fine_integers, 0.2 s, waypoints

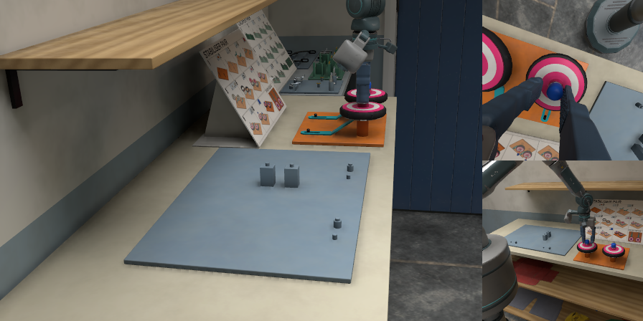R 310 -522 119, 1 1 -100, 34 94 1, 35. Base. Camera 818 1022 536, -10 -93 -34, -99 13 -5
30993,-52240,11905,5423,30814,169,3529,0,0,0

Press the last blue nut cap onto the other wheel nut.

30991,-52261,11989,5417,30806,162,3898,13,20,0
